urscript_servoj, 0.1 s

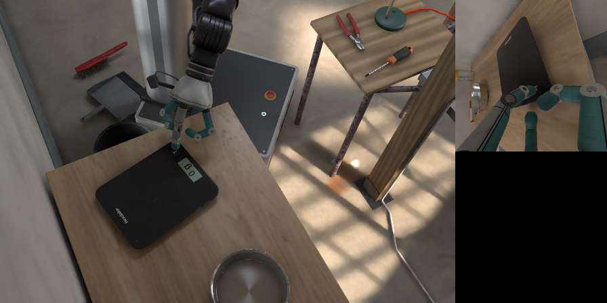R joints 80 40 40 -17 -43 -158, 122 -698 45, -7 -76 -65, 6 65 -76, 9, tips 0 0 147, 16 9 109, -16 9 109. Torso joints 674. Camera 377 -1217 1000, -13 48 -86, 95 32 3
servoj([1.4002, 0.040, 0.040, -0.2892, -0.7428, -2.7522])
rq_move(239)
set_thumb([0.000, 0.000, 0.147])
set_index([0.016, 0.009, 0.109])
set_middle([-0.016, 0.009, 0.109])
set_torso([0.674])

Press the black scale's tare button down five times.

servoj([1.4058, 0.045, 0.045, -0.2544, -0.7972, -2.7815])
rq_move(238)
set_middle([-0.017, 0.010, 0.109])
